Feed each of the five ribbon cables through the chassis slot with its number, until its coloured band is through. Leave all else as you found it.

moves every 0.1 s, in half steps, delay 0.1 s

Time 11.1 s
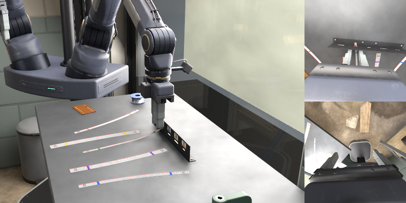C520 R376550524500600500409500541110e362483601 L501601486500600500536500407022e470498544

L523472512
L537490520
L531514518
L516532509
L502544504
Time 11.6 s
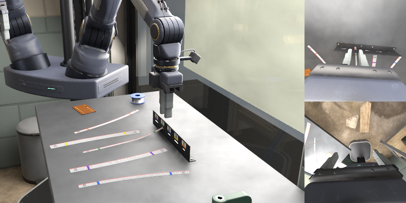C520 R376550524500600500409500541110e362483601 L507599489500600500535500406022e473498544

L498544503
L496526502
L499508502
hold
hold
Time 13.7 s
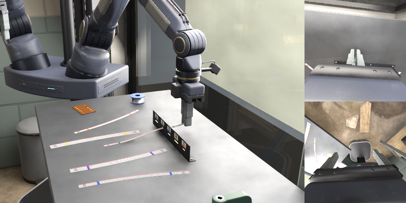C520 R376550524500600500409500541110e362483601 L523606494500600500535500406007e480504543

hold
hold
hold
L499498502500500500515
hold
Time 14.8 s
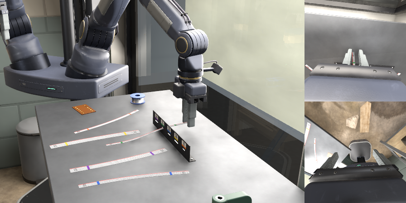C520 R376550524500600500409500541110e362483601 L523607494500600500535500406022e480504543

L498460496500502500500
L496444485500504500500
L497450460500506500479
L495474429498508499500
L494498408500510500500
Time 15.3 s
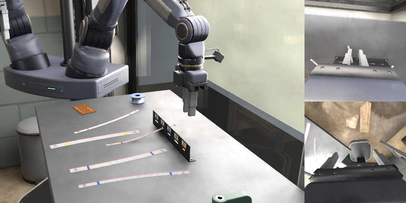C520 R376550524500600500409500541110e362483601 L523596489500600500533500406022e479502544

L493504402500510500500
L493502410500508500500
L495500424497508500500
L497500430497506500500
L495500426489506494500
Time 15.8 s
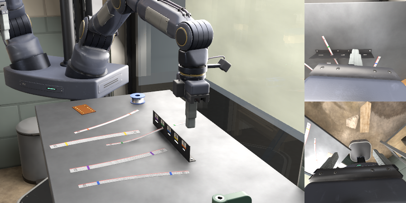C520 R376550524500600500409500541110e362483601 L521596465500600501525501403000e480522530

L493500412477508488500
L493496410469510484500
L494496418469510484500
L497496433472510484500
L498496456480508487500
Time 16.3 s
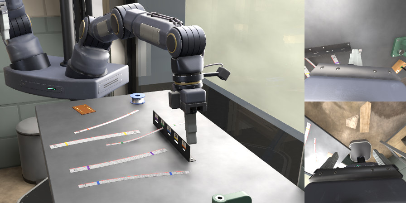C520 R376550524500600500409500541110e362483601 L520597442509598482516480403000e479537523

L498494476488506493500
hold
L502498501
L500496503498500499500
hold
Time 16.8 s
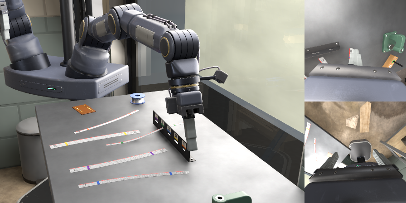C520 R376550524500600500409500541110e362483601 L520597435513595472511470405000e478537522

L498496503
hold
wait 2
L498498506
hold
L499496504
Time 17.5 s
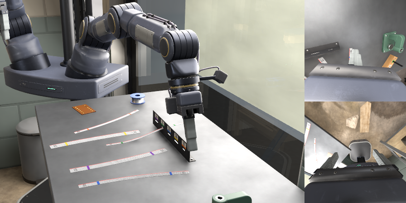C520 R376550524500600500409500541110e362483601 L520597435514595471511470405000e477536523

hold
hold
L494510501
L491524496
L489538494499500502500
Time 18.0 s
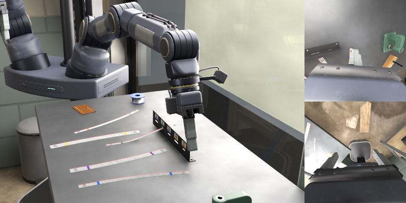C520 R376550524500600500409500541110e362483601 L519599435514595472511470405000e477538522

L492542494
L492540497497500500500
L496530499
L496520502
L499516504
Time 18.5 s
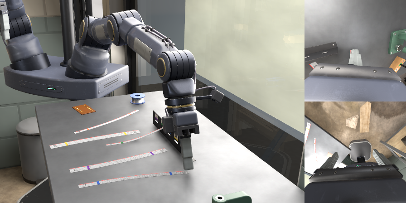C520 R376550524500600500409500541110e362483601 L518608433513595470511469406000e477542521

L497506510
L494502518
L490502527
L485502536
L483502542
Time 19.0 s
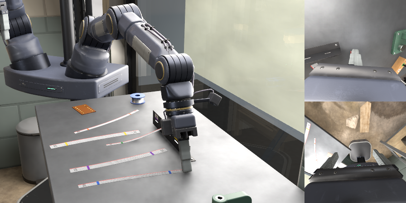C520 R376550524500600500409500541110e362483601 L517610436513594470511468406000e475532523

L484502545
L483504547
L483504547
L484502545
L486502542
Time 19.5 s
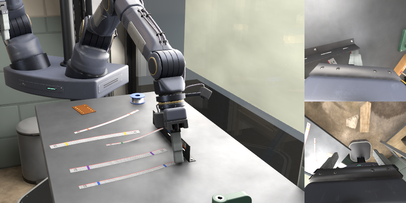C520 R376550524500600500409500541110e362483601 L512610447513594469511468406000e473518529

L489504532
L492504521
L495502514
L496502509502500501520
L498498506
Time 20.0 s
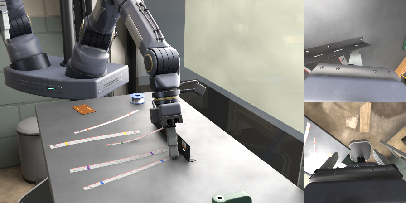C520 R376550524500600500409500541110e362483601 L511610452513594469511468406000e472514531

L498492503
L498482503504498501500
L499474504506494502500
L499466504508484506500
L499462504512474511500
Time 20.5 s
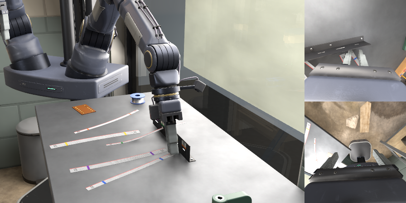C520 R376550524500600500409500541110e362483601 L510607453513596473515472405020e471513531

L496462505515470514500
L498466509518470513500
L503474512518470513500
L510482517516472512500
L507492518516472512500
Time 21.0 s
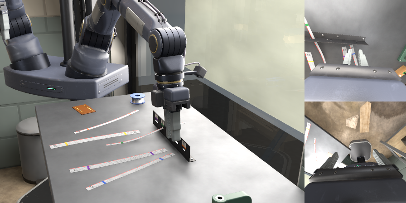C520 R376550524500600500409500541110e362483601 L511598455506599491543489410020e472519527

L506498515514472511500
L501500508510482507500
hold
hold
hold
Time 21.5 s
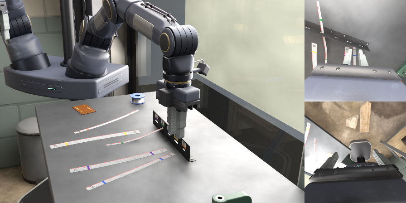C520 R376550524500600500409500541110e362483601 L512598457500600500558500418020e474526525

L490500497498498499500
L480506490498496499500
L471514486500496500500
L469522484500496500500
L478532489500494500500
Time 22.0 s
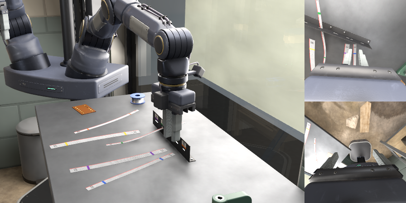C520 R376550524500600500409500541110e362483601 L507601454500600500560500420020e472528523

L488540496500494500500
L496536502500494500500
L498526503497494500500
L499518504
L499510502500500500500
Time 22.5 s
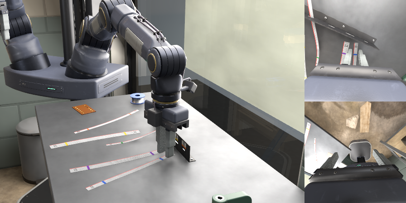C520 R376550524500600500409500541110e362483601 L505609453500600500564500423020e471531522

L499506502
hold
hold
L500500503500500500488
hold
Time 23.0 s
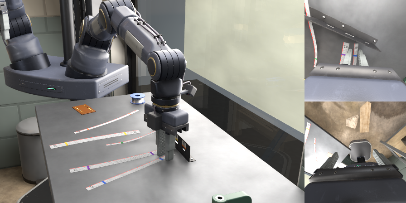C520 R376550524500600500409500541110e362483601 L505611453500600500564500423020e472533521

hold
hold
hold
hold
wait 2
L499490504498504499500
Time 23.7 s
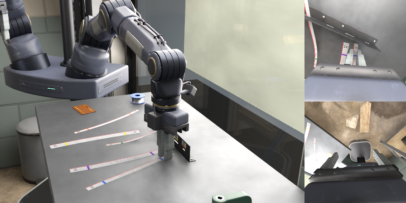C520 R376550524500600500409500541110e362483601 L505611453500600500564500423012e472533521

L498478506498508499500
L494462515500514500500
L487458530500518500500
L479474549500520500500
L474490565500520500500
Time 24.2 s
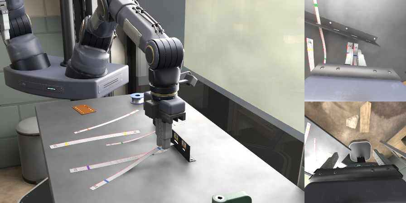C520 R376550524500600500409500541110e362483601 L503604459500600499553499415012e469520526

L473500570500520500500
L479502562502518501500
L489506544502518501500
L502508527500518500500
L508504516500512500500
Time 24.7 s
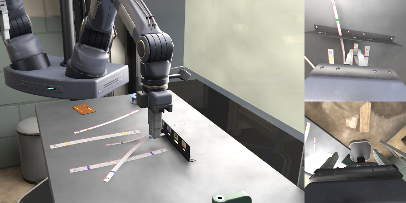C520 R376550524500600500409500541110e362483601 L499606472500600500537500407012e468508533

L508500509
L506498505
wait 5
L499498502
hold
hold
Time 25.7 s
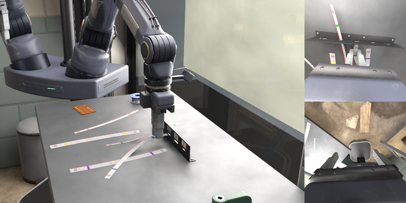C520 R376550524500600500409500541110e362483601 L501606473500600500535500406012e469508534

L500496503
L505496504
L509498504
L512498507
L511498508
L511496508
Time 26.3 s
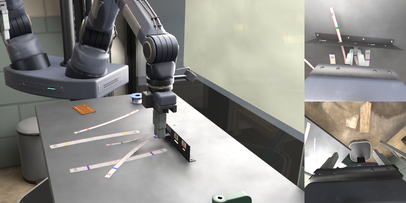C520 R376550524500600500409500541110e362483601 L502606473500600500535500406012e470508534

L512498507
L511498506501500498515
L506498505
L502498504500500500500
hold
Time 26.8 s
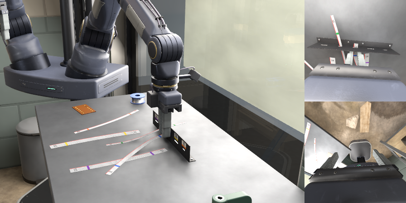C520 R376550524500600500409500541110e362483601 L505606474500600500535500406023e471509534

L498494503
L496482502
L494466501
L496456502
L504456505
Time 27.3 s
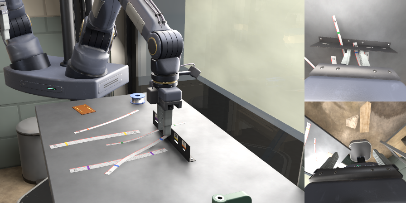C520 R376550524500600500409500541110e362483601 L505601474500600500535500406027e470506536

L524472515
L539492521
L530514517
L513532510
L502544504
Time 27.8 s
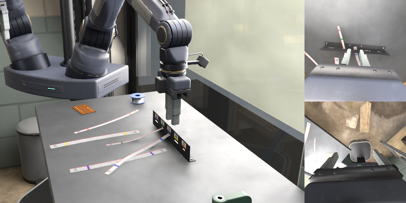C520 R376550524500600500409500541110e362483601 L511598477500600500535500406027e473505537

L500544503
L499526502
L498506503
L498498503
hold
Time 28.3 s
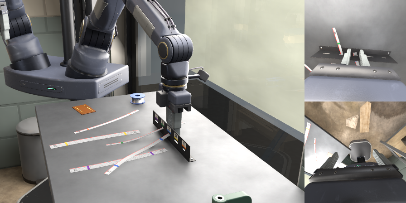C520 R376550524500600500409500541110e362483601 L511607478500600500535500406027e474509535

hold
hold
L499498502500500500481
hold
hold
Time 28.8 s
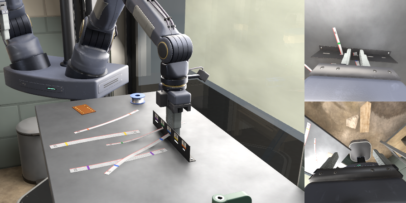C520 R376550524500600500409500541110e362483601 L511607478500600500535500406027e474509535

hold
hold
hold
L501498506
L508496506
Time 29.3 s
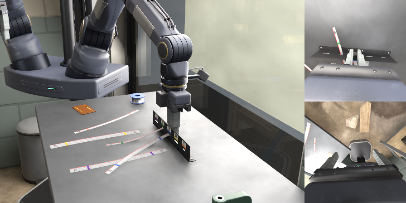C520 R376550524500600500409500541110e362483601 L511607477500600500535500406012e474509535

L518494509
L533494512
L545496516
L548498519
L548498519
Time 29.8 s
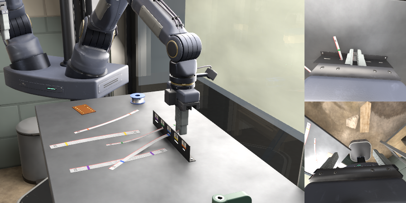C520 R376550524500600500409500541110e362483601 L520606480500600500535500406012e478511536

L540498517
L526498512
L512498507
hold
hold
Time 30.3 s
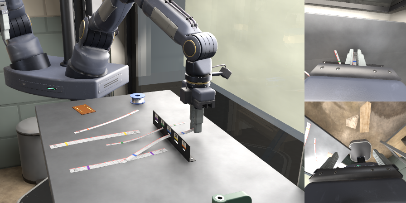C520 R376550524500600500409500541110e362483601 L527606483500600500535500406012e481513536

hold
hold
L499498502498500499515
hold
L499498504500500500500
hold
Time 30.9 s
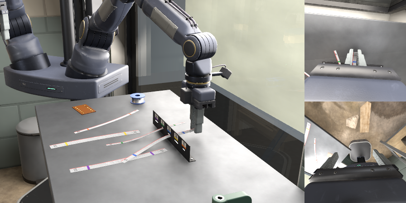C520 R376550524500600500409500541110e362483601 L527607483500600500535500406026e481512536

hold
hold
L499490502
L499476502500498500500
L492458497500496500500
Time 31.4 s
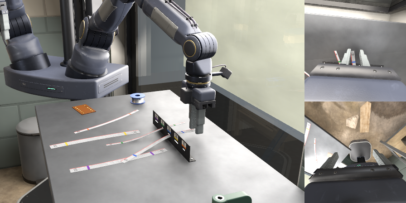C520 R376550524500600500409500541110e362483601 L527606483500600500535500406027e481512537

L484444488500492500500
L466452469500490500497
L441480449500490500500
L431502439500490500500
L436506442500490500500
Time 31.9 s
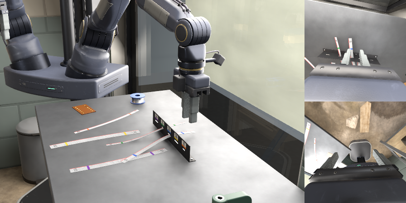C520 R376550524500600500409500541110e362483601 L520596476500600500542500409027e477510535

L446504452498490499500
L462502467498490499500
L479500482499492502500
hold
hold
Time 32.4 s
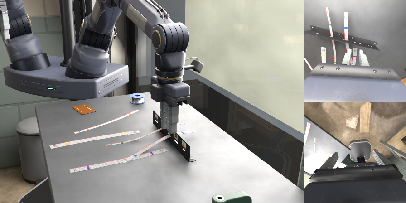C520 R376550524500600500409500541110e362483601 L508598464500600500550500413024e471515529

hold
hold
L489508494
L478520486
L470532483
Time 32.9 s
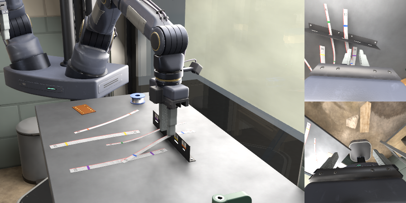C520 R376550524500600500409500541110e362483601 L505600462500600500550500414024e470517528

L469540482
L478540486
L488534493498502499500
L496520499
L498508503
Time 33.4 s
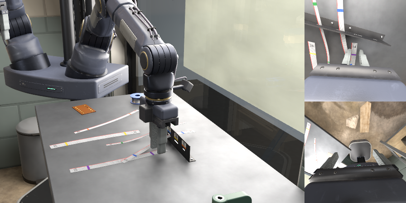C520 R376550524500600500409500541110e362483601 L501610458500600500549499413024e468522525

L497500508500500500500
L496498509
hold
L498498503
L498502503
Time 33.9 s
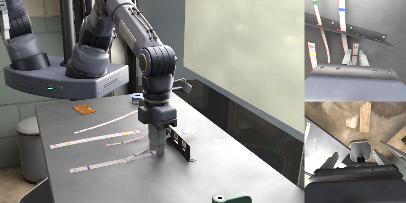C520 R376550524500600500409500541110e362483601 L500610459500600500549500413024e468521525

L499504502
L500502503
hold
L500502503500500500487
hold
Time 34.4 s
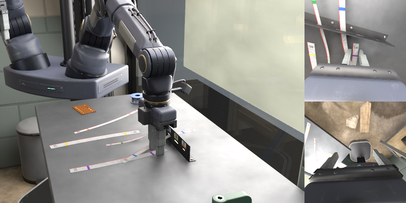C520 R376550524500600500409500541110e362483601 L500611459500600500549500413024e468522525

hold
hold
hold
hold
hold
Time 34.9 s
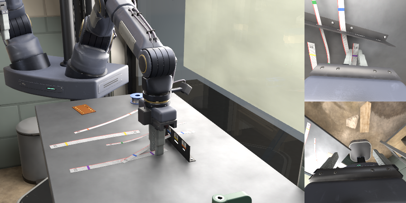C520 R376550524500600500409500541110e362483601 L500611459500600500549500413017e468522525

hold
hold
hold
hold
L499478502e505490506
